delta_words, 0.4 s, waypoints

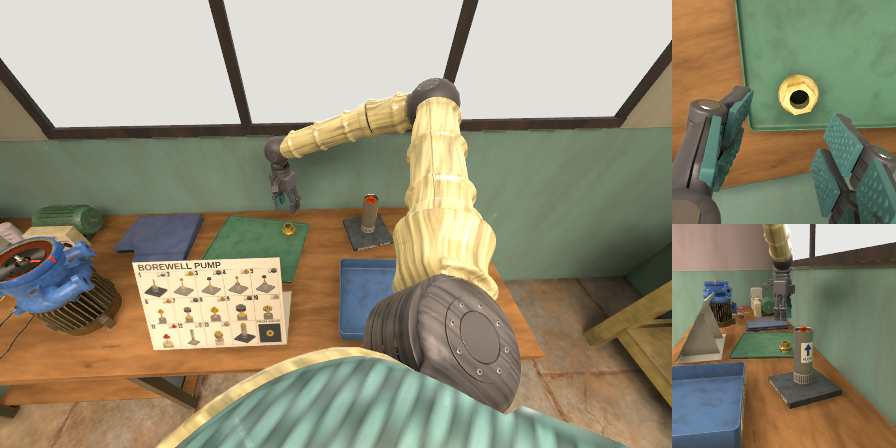R -187 671 764, 1 100 -1, -88 2 47, 57. Base. Head -55 45. Camera 849, 0 71 70, 100 0 0

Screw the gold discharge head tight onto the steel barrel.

R left 17 down 59 away 8 ccw 1 B500500500 E500500
